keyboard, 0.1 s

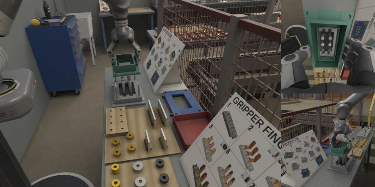R -96 379 951, 1 100 1, 99 -2 14, 92, tips 0 -61 176, 30 54 178, 0 54 178, -30 54 178. Base. Camera 1427, -2 53 85, 100 4 0

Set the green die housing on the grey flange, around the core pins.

> f7 s8 x15
